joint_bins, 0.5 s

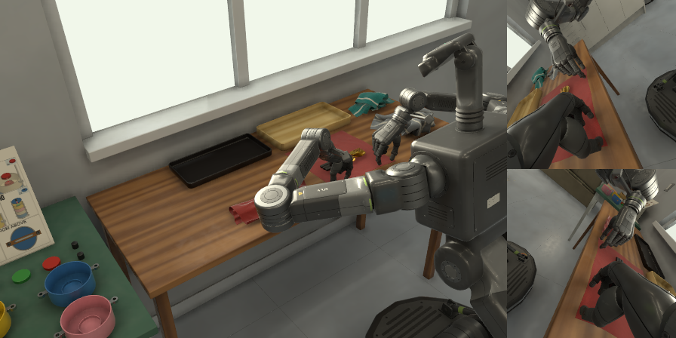R joints 77 50 -63 123 90 -68 -16, 407 -92 18, 0 1 -100, 12 99 1, 24, tips 15 20 124, 15 74 125, 6 43 74, -10 40 66, -21 39 60. L joints 84 55 -71 122 95 -63 -22, 414 111 17, 0 -1 -100, -11 99 -1, 24, tips 15 -20 124, 15 -73 125, 6 -43 74, -10 -40 66, -22 -39 60. Torso joints 146. Base. Camera -529 1038 937, 71 -44 -55, -56 -82 -6

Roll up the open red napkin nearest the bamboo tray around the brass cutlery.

126 128 127 127 127 129 127 65 128 128 128 128 128 128 128 128 128 128 128 128 128 128 128 127 128 127 128 127 129 127 64 128 128 129 128 128 128 128 128 128 128 128 128 128 128 128 128 128 128 128
